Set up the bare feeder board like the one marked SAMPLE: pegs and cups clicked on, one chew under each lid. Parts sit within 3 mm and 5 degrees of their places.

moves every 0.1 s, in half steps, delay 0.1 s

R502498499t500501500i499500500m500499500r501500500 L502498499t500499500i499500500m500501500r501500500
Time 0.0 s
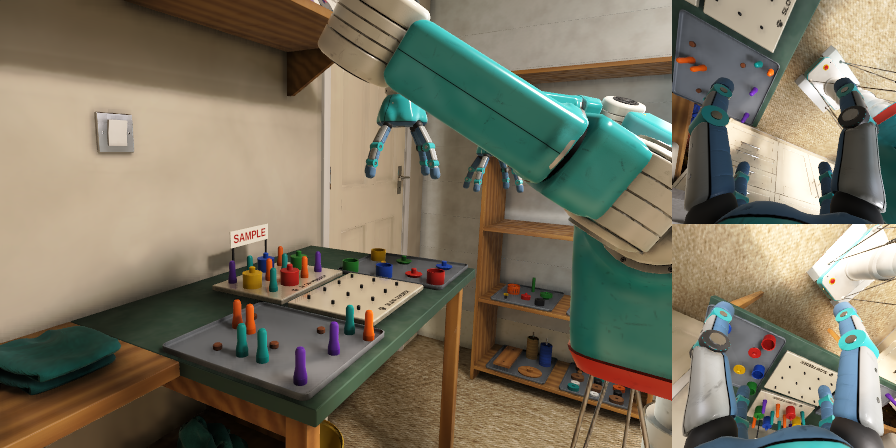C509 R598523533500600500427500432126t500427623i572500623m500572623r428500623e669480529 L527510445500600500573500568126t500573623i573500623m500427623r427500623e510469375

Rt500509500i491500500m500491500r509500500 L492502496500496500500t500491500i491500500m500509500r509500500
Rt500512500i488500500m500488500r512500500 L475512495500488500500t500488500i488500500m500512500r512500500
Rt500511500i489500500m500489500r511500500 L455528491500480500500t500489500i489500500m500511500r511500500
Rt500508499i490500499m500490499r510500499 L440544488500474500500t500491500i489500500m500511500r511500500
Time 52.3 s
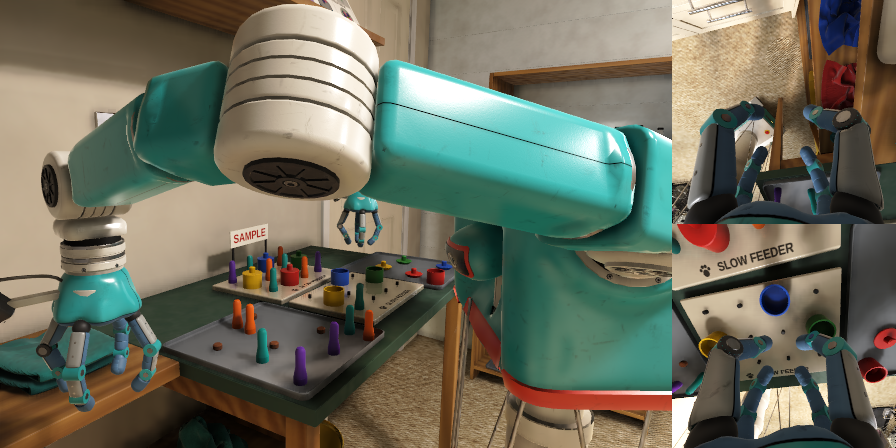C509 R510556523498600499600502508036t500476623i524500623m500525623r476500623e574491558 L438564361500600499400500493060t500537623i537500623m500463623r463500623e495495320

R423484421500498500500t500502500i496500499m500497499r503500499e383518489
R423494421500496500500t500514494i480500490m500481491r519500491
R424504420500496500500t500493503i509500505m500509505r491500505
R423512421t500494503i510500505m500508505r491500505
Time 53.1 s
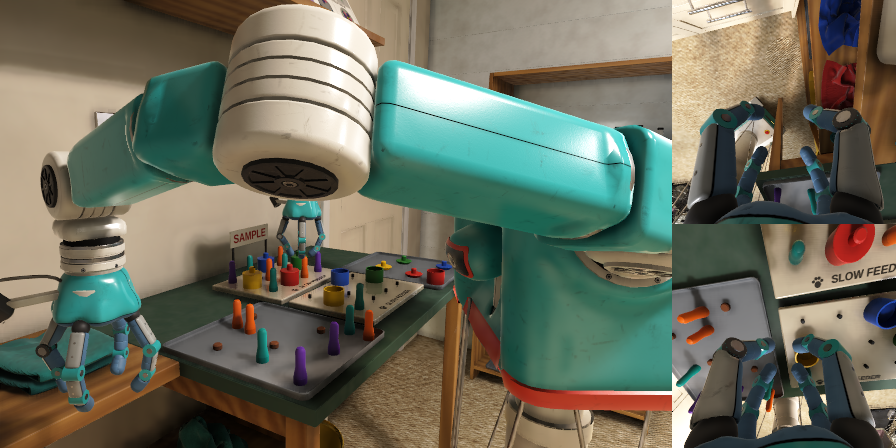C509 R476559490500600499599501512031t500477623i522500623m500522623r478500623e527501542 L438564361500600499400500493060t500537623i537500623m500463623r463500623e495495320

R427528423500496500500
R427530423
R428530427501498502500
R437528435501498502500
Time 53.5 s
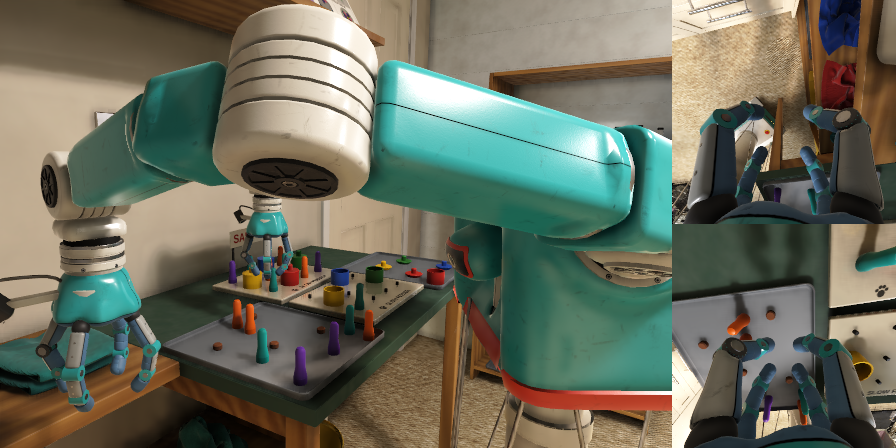C509 R462565476500600499599500513032t500477623i523500623m500522623r478500623e515506530 L438564361500600499400500493060t500537623i537500623m500463623r463500623e495495320

R448522445
R461514460501498502500
R475508474
R488506486
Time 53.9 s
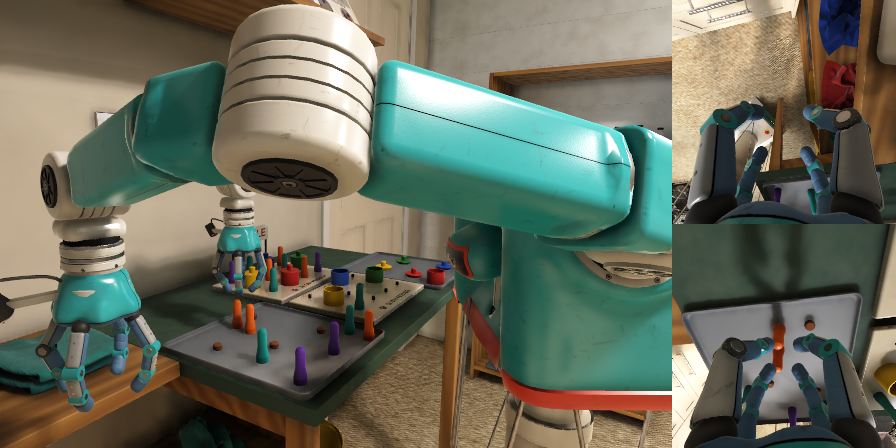C509 R451570465500600500599500515032t500477623i523500623m500522623r478500623e505510514 L438564361500600499400500493060t500537623i537500623m500463623r463500623e495495320

R497504497
hold
hold
hold
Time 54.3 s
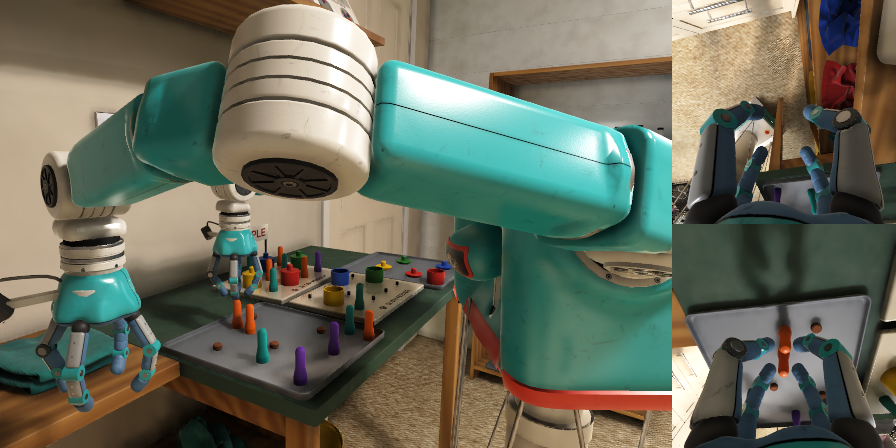C509 R450571464500600500599500515032t500477623i523500623m500522623r478500623e504511512 L438564361500600499400500493060t500537623i537500623m500463623r463500623e495495320

R503508500500498500500
R503518503
R503528503
R501532502t500504500i495500500m500495500r504500500
R503528500t500505500r505500500
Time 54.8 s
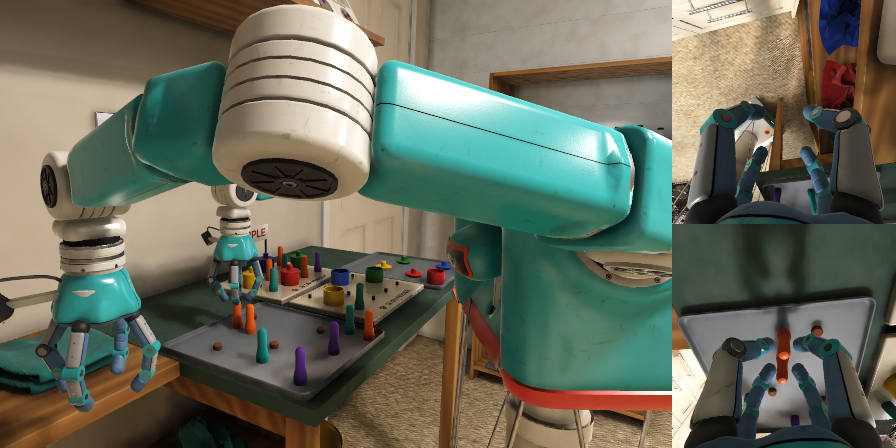C509 R451576465500600500599500516032t500477623i523500623m500522623r478500623e504514512 L438564361500600499400500493060t500537623i537500623m500463623r463500623e495495320

R503516500t500505500i494500500m500494500r505500500
R502506499t500505500i494500500m500494500r505500500
Rt500505500i494500500m500494500r505500500
Rt500505500i494500500m500494500r505500500
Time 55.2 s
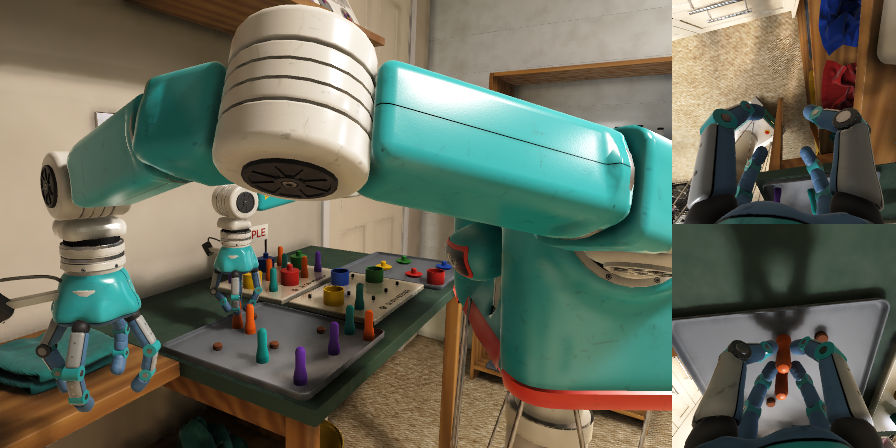C509 R451580465500600500599500516019t500483623i516500624m500516624r483500623e504516512 L438564361500600499400500493060t500537623i537500623m500463623r463500623e495495320

Rt500505500i494500500m500494500r506500500
Ri494500500m500498500r506500500
Rt500507496i488500494m500488493r511500494
Rt500522485i469500475m500468475r530500476
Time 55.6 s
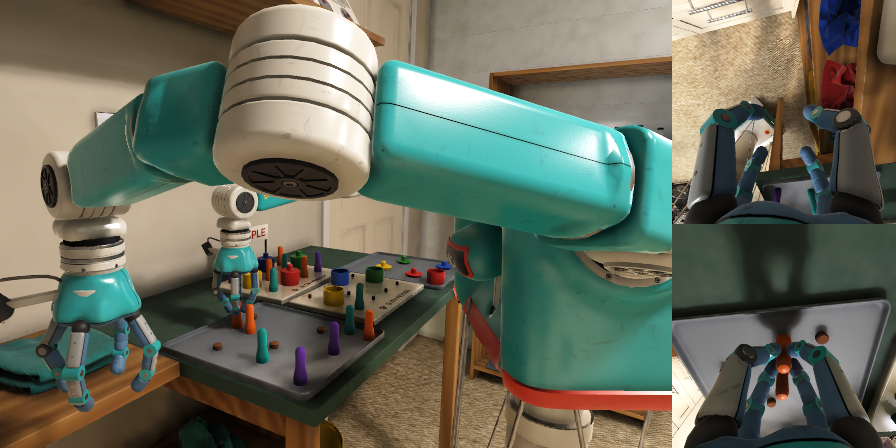C509 R451580465500600500599500516013t500487624i513500625m500513624r487500624e504516512 L438564361500600499400500493060t500537623i537500623m500463623r463500623e495495320

R503494500t500532471i458500452m500457453r542500454
R504478502t500534467i457500446m500456447r543500448
R509460511t500533469i457500448m500457448r542500450
R528460536500496500500
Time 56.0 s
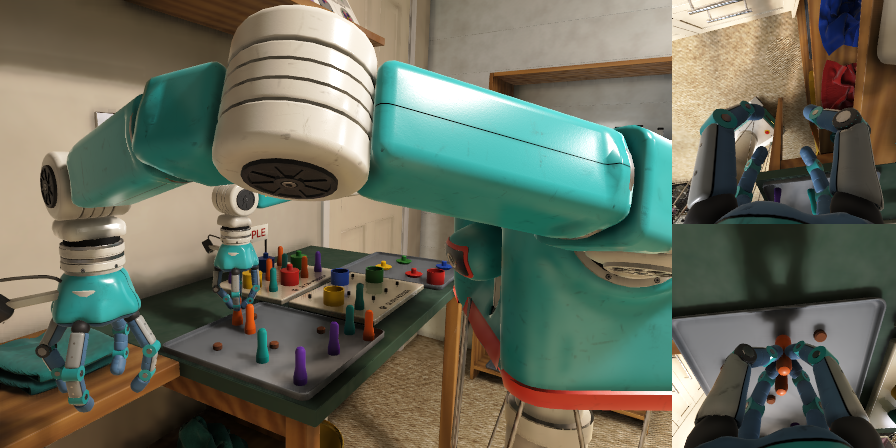C509 R451576466500600500599500516009t500489622i511500623m500511623r489500622e505514513 L438564361500600499400500493060t500537623i537500623m500463623r463500623e495495320

R547466562497494500500t500532470r542500451e535472572
R560470580499492498500
R564470585500488500500
R564472585500488500500
